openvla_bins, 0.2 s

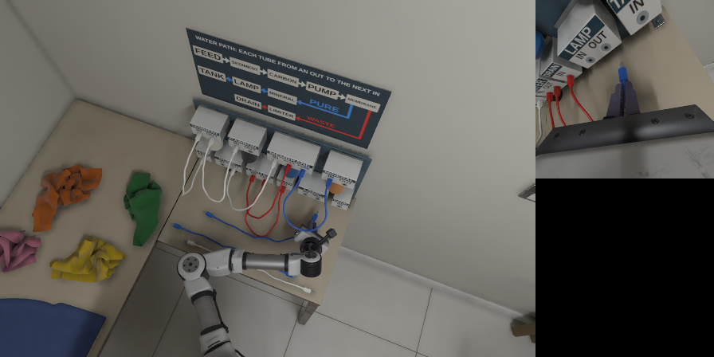R 155 163 1529, 11 -44 89, 82 55 17, 4. Base. Camera 1535, -1 -40 -91

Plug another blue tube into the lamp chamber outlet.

127 113 127 129 121 118 1 128 128 128
